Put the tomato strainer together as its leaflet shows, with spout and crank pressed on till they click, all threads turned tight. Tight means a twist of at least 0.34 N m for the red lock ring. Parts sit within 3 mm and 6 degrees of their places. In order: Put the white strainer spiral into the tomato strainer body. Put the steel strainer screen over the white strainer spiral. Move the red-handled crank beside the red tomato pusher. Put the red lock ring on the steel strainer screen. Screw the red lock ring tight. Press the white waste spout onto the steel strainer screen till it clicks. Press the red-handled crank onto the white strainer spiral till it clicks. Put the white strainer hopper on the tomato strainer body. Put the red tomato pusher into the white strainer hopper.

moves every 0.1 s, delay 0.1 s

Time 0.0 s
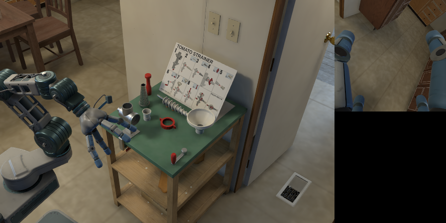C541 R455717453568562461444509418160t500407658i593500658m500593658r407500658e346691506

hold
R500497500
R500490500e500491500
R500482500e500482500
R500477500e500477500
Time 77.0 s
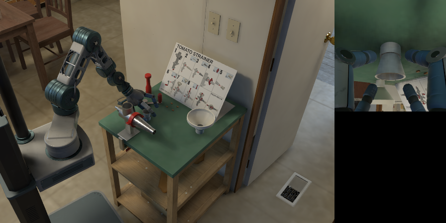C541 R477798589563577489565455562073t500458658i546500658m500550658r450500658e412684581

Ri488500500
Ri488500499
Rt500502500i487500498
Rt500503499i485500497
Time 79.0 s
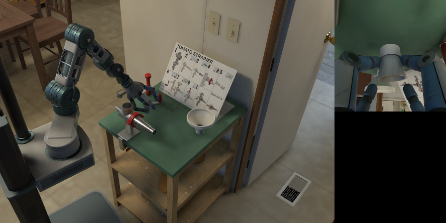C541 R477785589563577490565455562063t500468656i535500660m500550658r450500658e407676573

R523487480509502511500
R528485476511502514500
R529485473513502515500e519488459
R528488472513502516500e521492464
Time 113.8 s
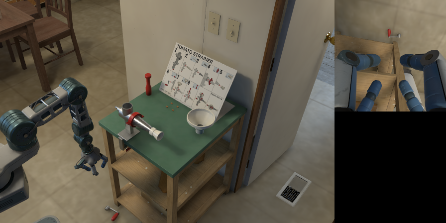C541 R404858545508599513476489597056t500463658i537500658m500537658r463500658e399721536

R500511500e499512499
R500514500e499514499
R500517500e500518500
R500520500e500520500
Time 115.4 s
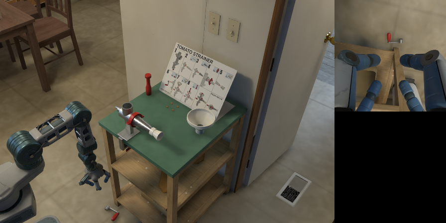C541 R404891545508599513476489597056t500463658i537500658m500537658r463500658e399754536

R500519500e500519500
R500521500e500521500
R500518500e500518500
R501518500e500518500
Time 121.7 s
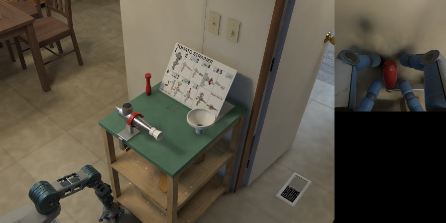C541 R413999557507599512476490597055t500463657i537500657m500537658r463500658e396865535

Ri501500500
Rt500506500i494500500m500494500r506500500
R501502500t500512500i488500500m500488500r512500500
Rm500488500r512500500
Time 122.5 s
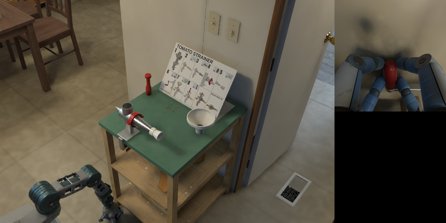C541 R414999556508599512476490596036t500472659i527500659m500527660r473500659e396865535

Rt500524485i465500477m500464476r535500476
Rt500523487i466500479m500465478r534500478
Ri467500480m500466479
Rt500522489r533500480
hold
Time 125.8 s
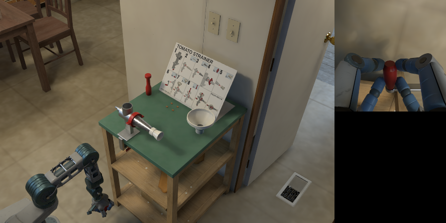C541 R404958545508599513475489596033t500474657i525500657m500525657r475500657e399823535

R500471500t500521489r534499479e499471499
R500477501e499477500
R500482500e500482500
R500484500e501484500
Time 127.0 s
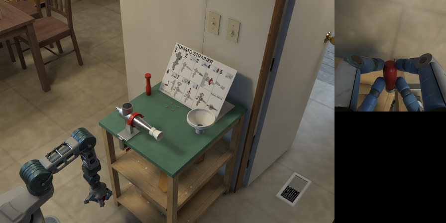C541 R404931545508599513476489596033t500474656i525500657m500525657r475500657e399796535

R500476500e500476499
R500476500e500476499
R500477500e500477500
R500479500e501479500
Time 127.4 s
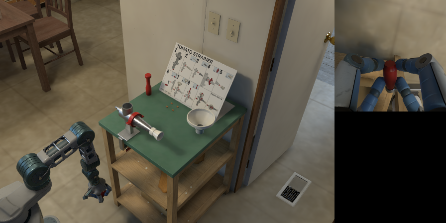C541 R404921545508599513475489596033t500474656i525500657m500525657r475500657e399785535

R500478500e500478500
R500478500e500478500
R500479500e501479500
R500479500e501479500
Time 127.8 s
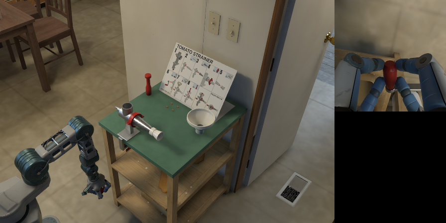C541 R404912545508599513476489596033t500474656i525500657m500525657r475500657e399776535

R500477500t500521490i468499481m500466478r534499479e500477500
R500478500e500478499
R500477500e500477499
R499477500e500477500
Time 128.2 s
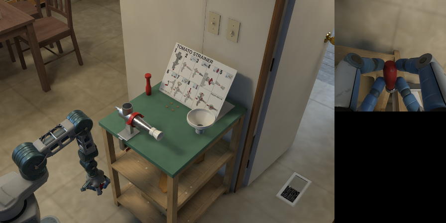C541 R404902545508599513475489596033t500474656i525500657m500525657r475500657e399767535

R500476500i468499480r534499478e501477500
R500477500i468499480r534499478e501477500
R500477500i468499480r534499478e500477499
R500476500i468499481r534499479e500476500
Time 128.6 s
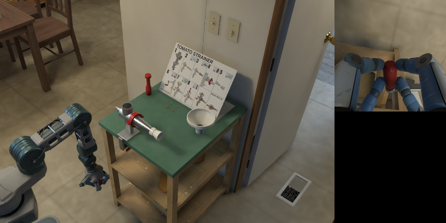C541 R404892545508599513476489596033t500474656i525500657m500525657r475500657e399757535

R500476500i468499481r534499479e501476500
R501476500i468499481r534499479e501476499
R500477500i468499481r534499479e500477500
R499478500i468499481r534499479e500478500
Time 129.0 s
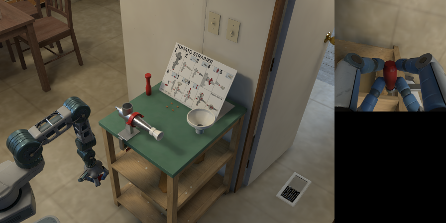C541 R404882545508599513475489596033t500474656i525500657m500525657r475500657e399747535

R500480499i468499481r534499479e501480500
R500482500i468499481r534499479e501483500
R500486500i468499481r534499479e500486500
R500489500i468499481r534499479e500490500
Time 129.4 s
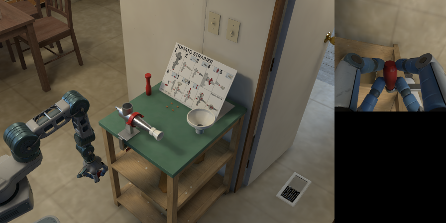C541 R404874545508599513475489596033t500474656i525500657m500525657r475500657e399738535

R500492500t500520491i468499481m500465478r534499479e500492500
Ri468499481r534499479
Ri468498481r534499479
Ri468498481r534498479
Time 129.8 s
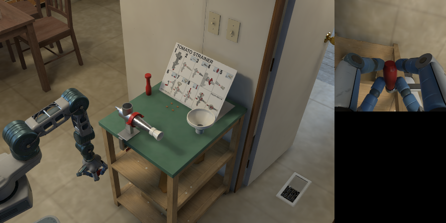C541 R404872545508599513476489596033t500473657i525500657m500525657r475500657e399735535

Ri468498481r534498479
Ri468498481r534498479
R500499500i468498481r534498479
R500492500499499500500i468498481r534498479
R500481500498497499500i468498481r534498479
R500466501496494497500i468498481r534498479
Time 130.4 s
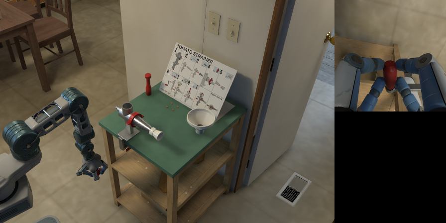C541 R404870545508599512474490596033t500473657i525500657m500525657r475500657e398734535

R500454501494492496500i468498481r534498479
R500447501494491496500i468498481r534498479
R500444500493491495500i468498481r534498479
R500444500493490495500i468498481r534498479
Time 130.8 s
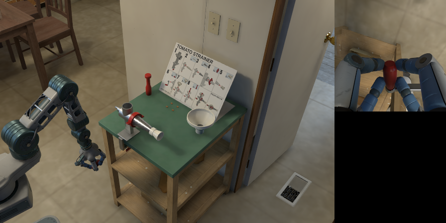C541 R404850545513599506463499593033t500473657i525500657m500525657r475500657e390717535

R499444501493490495500i468498481r534498479
R500444500492490495500i468498481r534498479
R500443501492490495500i468498481r534498479
R500444501492490495500i468498481r534498479
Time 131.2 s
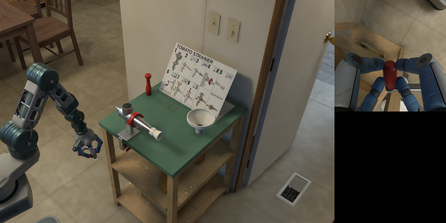C541 R404826544520598499450512586033t500473657i525500657m500525657r475500657e375697528

R500444501492490495500i468498481r534498479
R501444503492490495500i468498481r534498479
R504444506492489495500i468498481r534498479
R506445510491489495500i468498481r534498479e476489485
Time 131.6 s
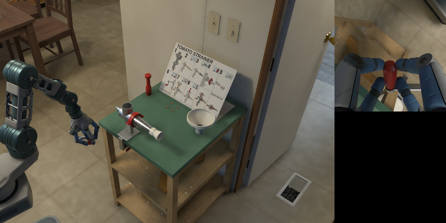C541 R404802545528596492439524576033t500473657i525500657m500525657r475500657e360685515

R508446514491488494500i468498481r534498479
R511449519490487493500i468498481r534498479
R515453524489486493500i468498481r534498479
R519460531489486493500i468498481r534498479
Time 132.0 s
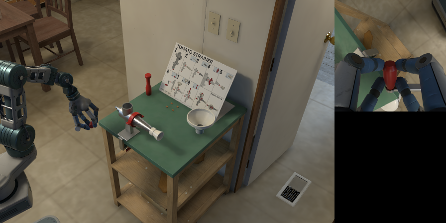C541 R409780551539591486429539559033t500473657i525500657m500525657r475500657e352682511

R522467538489485492500i468498481r534498479
R525473542490485492500i468498481r534498479
R526477543490486492500i468498481r534498479
R522482537491488493500i468498481r534498479
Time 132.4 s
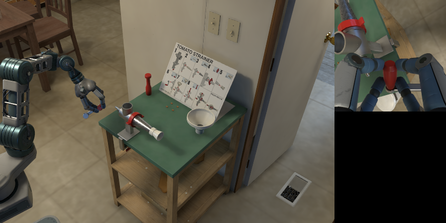C541 R418766567551584483424553536033t500474657i525500657m500525657r475500657e353687523

R517487528493491494500i468498481r534498479
R511492516496494496500i468498481r534498479
Ri468498481r534498479
R501499501i468498481r534498479
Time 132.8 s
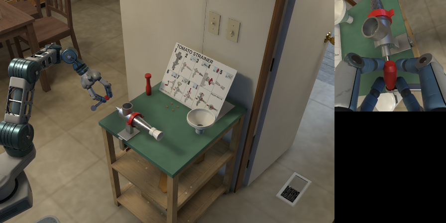C541 R425761577558580482424561523033t500474657i525500657m500525657r475500657e355695535

Ri468497480r534498478
Ri468497480r534498478
Ri468497480r534497478 B504500500
Ri468497481r534497479 B513500500
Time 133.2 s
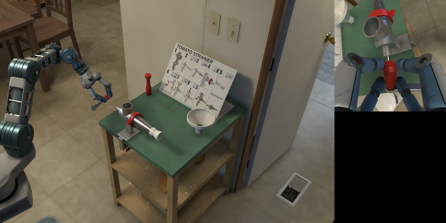C541 R425761577558579482424561522033t500474657i525500657m500525657r475500657e355695536

Ri468497480r534497478 B525500500
Ri468497480m500465477r534497478 B537500500
Ri468497480r534497478 B547500500
Ri468497480r534497478 B555500499
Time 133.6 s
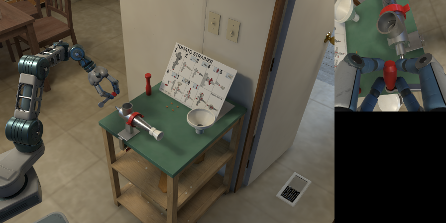C541 R435761585558579482424561522033t500473657i525500657m500525657r475500657e363695542

Ri468497480r534497478 B560500499
Ri468497480r534497478 B562500500
Ri468497480r534497478 B561500500
Ri468497480r534497478 B558500500
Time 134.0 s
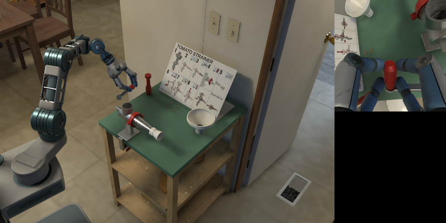C541 R457761601558579482424561523033t500473657i525500657m500525657r475500657e384695557

Ri468497480r534497478 B553500500
Ri468497480r534497478 B544500500
Ri468497480r534497478 B534500500
Ri468497480r534497478 B522500500
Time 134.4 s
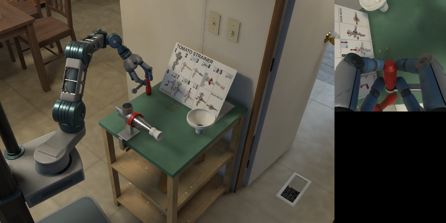C541 R474761613558579482424561523033t500473657i525500657m500525657r475500657e403695571

Ri468497480r534497478 B510500500
Ri468497480r534497478
Ri468497480r534497478
Ri468497480r534497478
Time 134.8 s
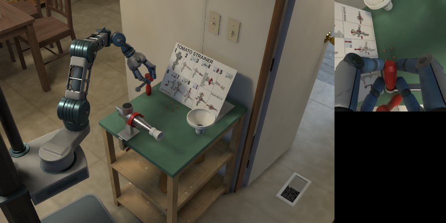C541 R477761616558579482424561523033t500473657i525500657m500525657r475500657e407695575

Ri468497480r534497478
Ri468497480r534497478
Ri468497480r534497478
Ri468497480r534497478
Ri468497480r534497478
Ri468497480r534497478
Ri468497480r534497478
R500501500499499499500i468497480r534497478
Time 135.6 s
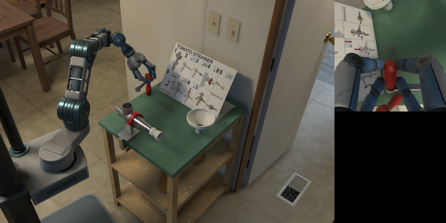C541 R477761616558579482424561523033t500473657i525500657m500525657r475500657e407695574

R500504500497496498500i468497480r534497478
R500508501495492497500i468497480r534497478
R501512501493489495500i468497480r534497478
R501515501491487493500i468497480r534497478
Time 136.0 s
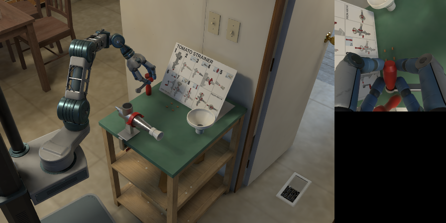C541 R477763616561577482425564516033t500473657i525500657m500525657r475500657e407695574

R500516501490486493500i468497480r534497478
R500516501490485493500i468497480r534497478
R501516501490485493500i468497480r534497478
R501516500490486493500i468497480r534497478
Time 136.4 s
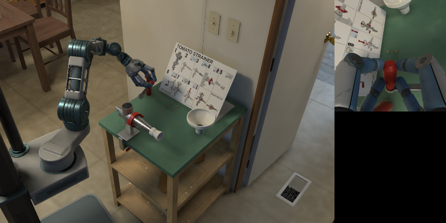C541 R478769617572568486431572491033t500473657i525500657m500525657r475500657e404695575

R501516501490486493500i468497480r534497478
R501515500490486493500i468497480r534497478
R501515500490485493500i468497480r534497478
R501516500490485493500i468497480r534497478
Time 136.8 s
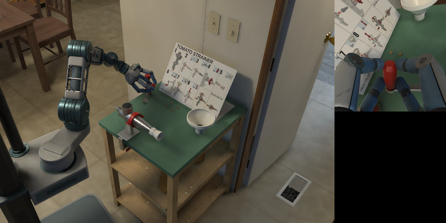C541 R479776617581558492443575467033t500473657i525500657m500525657r475500657e403697577

R501516500490486493500i468497480r535497478
R502516500490486493500i468497480r535497478
R502516500490486493500i468497481r534497478
R501516501491486493500i468497481r534497478
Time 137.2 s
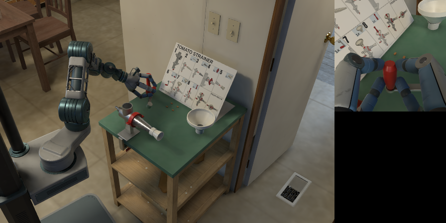C541 R480782617587549503461574445033t500473657i525500657m500525657r475500657e403700581

R501515501491486494500i468497480r534497478
R501516500491487494500i468497480r535497478
R502517499493490495500i468496481m499465478r535497478
R501519500496493497500i468496481m499465478r535497478
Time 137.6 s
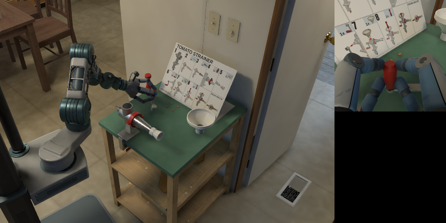C541 R481789618590541514480568429033t500473657i525500657m500525657r475500657e403705585

R500519500498497499500i468496481m499465478r535497478
R500517499i468496480r535497478
R499513500i468496480r535497478
R500508500i468496481m499465478r535497478
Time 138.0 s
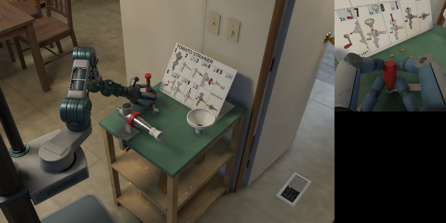C541 R481797618590539518487565425033t500473657i525500657m500525657r475500657e404712589

R500503500i468496481m499465478r535496478
Ri468496481m499466478r534496478
Ri468496481m499466478r534496478
Ri468496481m499466478r534496478
Rt500488500i506500499m500506499r494500499
Rt500489499
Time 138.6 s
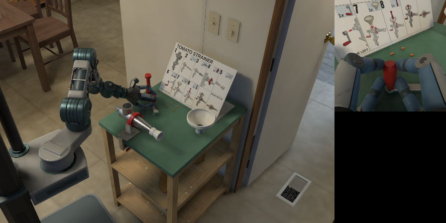C541 R481798618590539518487565426033t500473657i525500657m500525657r475500657e403714590

Rt500491498
Rt500493499i506500499m500506499r494500499
Rt500499501i508500501m500508501r492500501
Ri506500501m500506501r494500501
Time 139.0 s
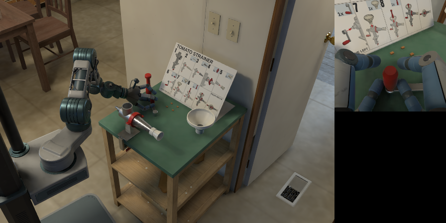C541 R481799618590539518486565425049t500463655i531500656m500531656r469500656e404714590

Rt500502502i504500502r497500502
Ri501500501m500501501
hold
hold
hold
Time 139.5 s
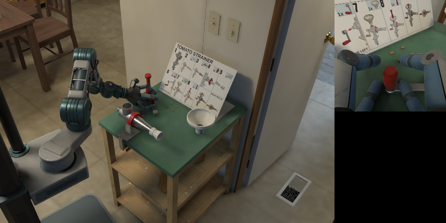C541 R481799618590539518486565425054t500463657i537500657m500537657r463500657e404714590

hold
hold
R500500499
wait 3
R490495498t500497500i503500500m500503500r497500500
R479490495
R475487493501501501500t500497500m500503500r497500500
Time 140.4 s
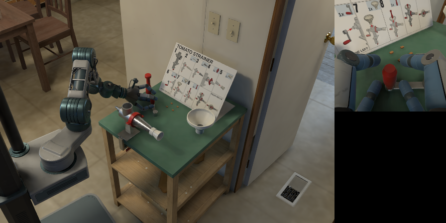C541 R478798617590540518486565425057t500462657i538500657m500538657r462500657e402713590

R480487491503503504500
R490488489505506508500
R500489487508508510500
R506491487509509512500
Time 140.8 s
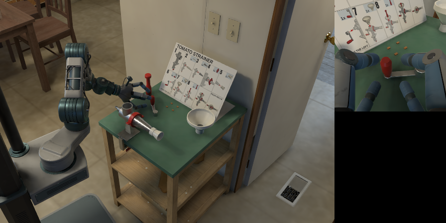C541 R471792613588545516477568430061t500460657i540500657m500540657r460500658e397705585

R507493488509510514500
R505494489510510514500
R505495490510510514500
R505497492510510514500
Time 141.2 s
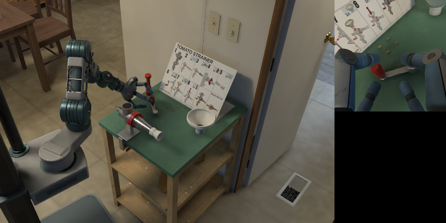C541 R473790608579560512455571445061t500460657i540500657m500540657r460500658e403694574

R506497492510510514500
R505497492510510514500
R504497492510510514500
R504498492510510514500
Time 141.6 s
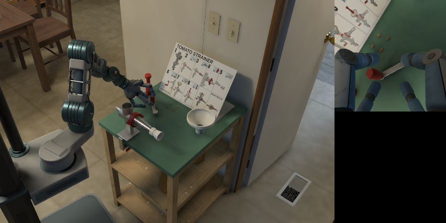C541 R475789605568573510434566464061t500460657i540500657m500540657r460500658e409688562

R504498493510509514500
R505498493509509514500
R505498492509510515500
R505499493510510515500
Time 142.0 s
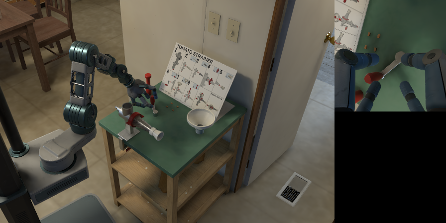C541 R476789602553584513418555483061t500460657i540500657m500540657r460500658e414685552

R505498493510510514500
R504498493510509514500
R504499493510509514500
R505499492510510514500
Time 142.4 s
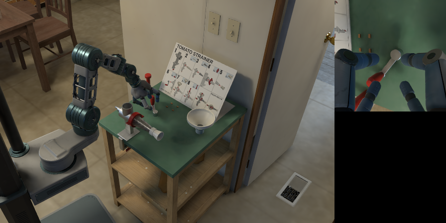C541 R477788599537591519407537502061t500460657i540500657m500540657r460500658e419683544

R505499492510510514500
R505498492511510514500
R505498492511509514500
R506499492510509514500
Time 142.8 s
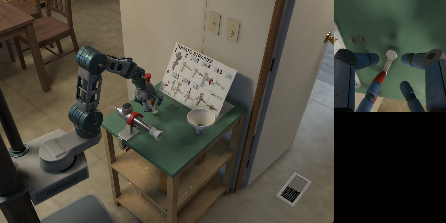C541 R479788596522593528404516521061t500460657i540500657m500540657r460500658e425683537

R506499492510510514500
R506499492510510514500
R506498492510510514500
R507498493510509514500
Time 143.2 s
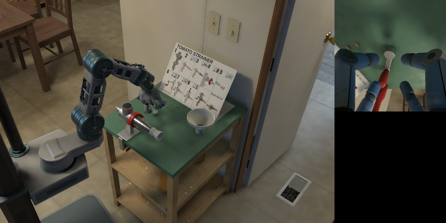C541 R481787593508591540407493535061t500460657i540500657m500540657r460500658e432683531

R508498494511509514500
R508498494511509514500
R508497494510509513500
R506498496508508510500
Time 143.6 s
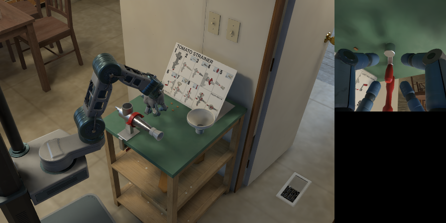C541 R484786591497585552416469545061t500460657i540500657m500540657r460500658e441685526

R504499497505505507500
R502499498503502504500
R501500499
hold
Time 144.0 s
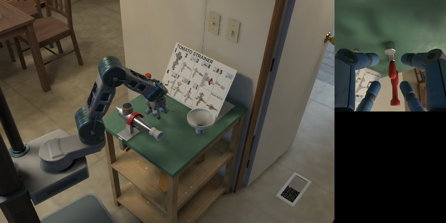C541 R485785590493581558423459548061t500460657i540500657m500540657r460500658e446687523

hold
hold
R498510507
R497520514
R497528521499501500500
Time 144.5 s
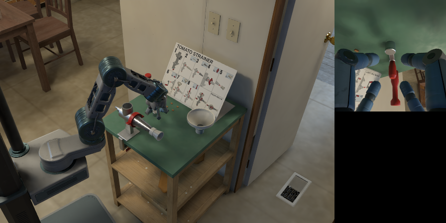C541 R485786591493581558422459548061t500460657i540500657m500540657r460500658e447688524

R497531521
R497526518
R499518513
R499509506
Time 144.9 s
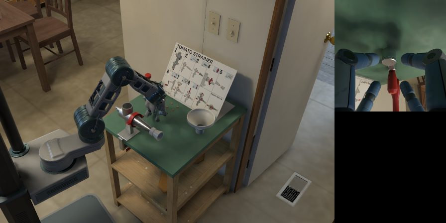C541 R484798599493581558423459548061t500460657i540500657m500540657r460500658e453693532

R499503502
hold
hold
R501499500
R502499500501500501500
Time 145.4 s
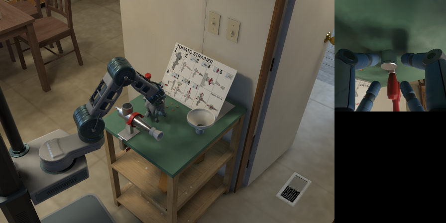C541 R483801601493581558423459549061t500460657i540500657m500540657r460500658e454695534

hold
hold
hold
Rt500506500i495500500m500494500r506500500
Rt500512500i489500500m500488500r512500500
